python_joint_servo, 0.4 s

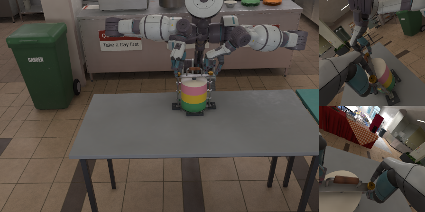R joints 154 50 -96 127 74 -100 98, 652 -174 235, 4 -3 -100, 90 -43 5, 18, tips 21 31 153, 23 84 154, 9 55 79. L joints 136 45 -81 108 120 -64 -25, 652 14 233, -1 -10 -99, -3 99 -10, 18, tips 21 -32 153, 22 -85 155, 9 -56 78. Torso joints 282. Camera 2251 -185 1001, -85 -6 -53, -4 100 -4
right.servo_j([2.686, 0.879, -1.669, 2.221, 1.298, -1.742, 1.707])
right.gripper.move(0.018)
right.move_thumb(0.021, 0.031, 0.153)
right.move_index(0.023, 0.084, 0.154)
right.move_middle(0.009, 0.055, 0.079)
left.servo_j([2.365, 0.781, -1.407, 1.877, 2.090, -1.121, -0.444])
left.gripper.move(0.018)
left.move_thumb(0.021, -0.032, 0.153)
left.move_index(0.022, -0.085, 0.155)
left.move_middle(0.009, -0.056, 0.078)
torso.move(0.282)

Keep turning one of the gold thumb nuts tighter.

right.servo_j([2.624, 1.063, -1.602, 2.257, 1.303, -1.356, 1.113])
right.move_middle(0.009, 0.054, 0.090)
left.servo_j([2.542, 0.841, -1.571, 2.089, 1.640, -0.969, 0.385])
left.move_index(0.022, -0.084, 0.155)
